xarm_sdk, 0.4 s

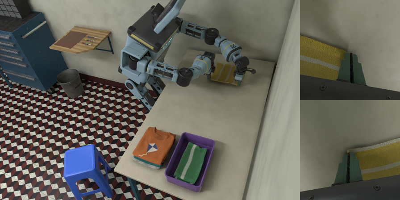R 429 130 810, 0 9 -100, -2 100 9, 2. L 656 140 811, -1 7 -100, 3 -100 -7, 3. Base. Camera 926 -1304 2118, -43 56 -70, 86 50 -13
right.set_servo_cartesian([429.0, 130.2, 810.3, 175.0, 0.2, -178.8])
right.set_gripper_position(19)
left.set_servo_cartesian([656.2, 139.5, 810.5, -175.7, 0.3, 1.7])
left.set_gripper_position(20)
base.move(0.0, 0.0, 0.0)

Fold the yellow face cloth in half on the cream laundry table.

right.set_servo_cartesian([412.8, 103.7, 810.6, 176.0, 0.1, -178.8])
right.set_gripper_position(0)
left.set_servo_cartesian([638.9, 113.1, 811.5, -176.3, -0.4, 1.7])
left.set_gripper_position(0)
